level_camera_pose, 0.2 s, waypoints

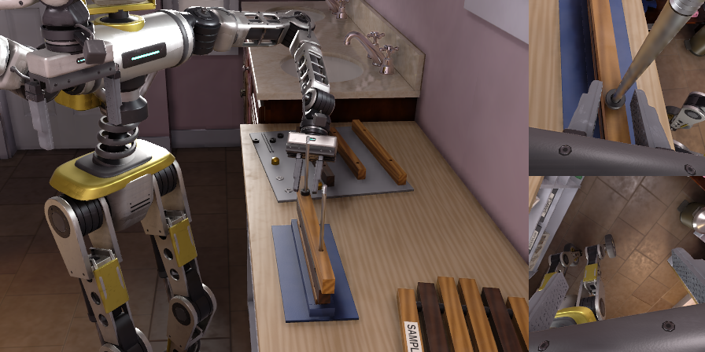R -267 341 820, 0 100 0, -62 0 -78, 110. L 97 636 1191, -16 71 -69, -97 0 23, 31. Base. Camera 778, 0 46 89, 100 -1 0
R433585455500600500438500422110 L524659548484571431403500523031 B500500500

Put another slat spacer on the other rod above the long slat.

L526655553484571431403500522028
